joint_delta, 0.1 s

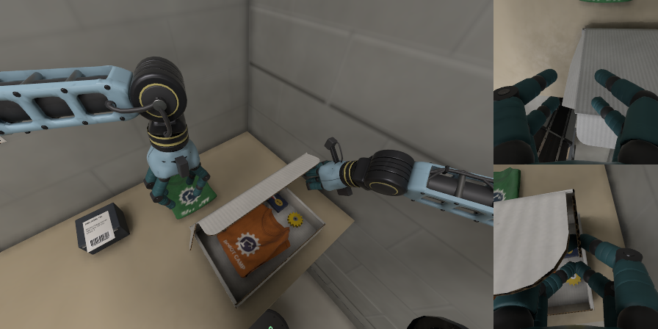R joints 74 81 -89 133 57 -43 128, 468 -206 231, 57 35 -74, 45 -89 -6, 0, tips 19 -3 130, 19 10 131, -19 4 130, -19 -5 130. L joints 114 39 -100 118 -68 94 20, 365 124 330, -8 12 -99, 56 -82 -14, 40, tips 19 28 131, 19 -28 131, -19 -28 131, -19 28 131. Torso joints 780. Base. Head -3 49. Camera 131 -6 677, 66 -3 -75, -5 -100 0

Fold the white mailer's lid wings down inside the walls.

R432494569495501490489500t500520488i498463473m500469476r500531477 L500500500500499500500499t500500500i500500500m500501500r500500500 B500500500
